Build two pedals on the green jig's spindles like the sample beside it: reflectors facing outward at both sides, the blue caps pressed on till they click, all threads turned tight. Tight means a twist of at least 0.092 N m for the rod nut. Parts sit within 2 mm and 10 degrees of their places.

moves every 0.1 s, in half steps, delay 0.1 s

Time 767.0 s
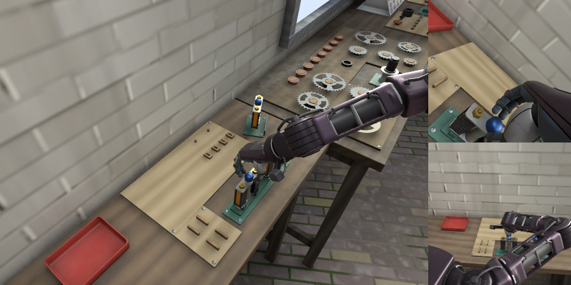C544 R522641365500600500422500562027t512520604i520558605m505559605r492534551l482533547e604573359

R500476498
R500478498r500500502l500500502
hold
hold
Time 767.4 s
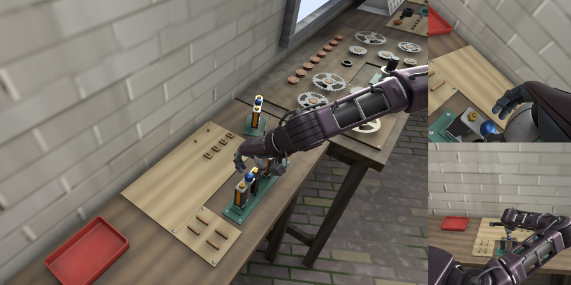C544 R522637365500600500422500562027t512520604i520559605m505559605r492534555l482533550e604571359

hold
Rt501505500i500495500m500495500
hold
Ri500495500m500495500
Rt500504500i500495500m500494500
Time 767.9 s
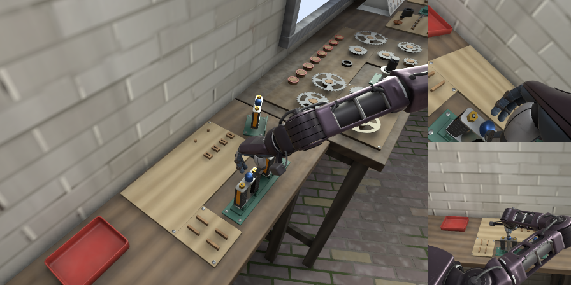C544 R522637365500600500422500562019t513524604i520554605m505555605r492534556l482533550e604571359

Ri500495500m500495500
Rt500504500i500495500m500494500
Rt500504500i500494500m500494500
Rt500504500i500494500m500494500
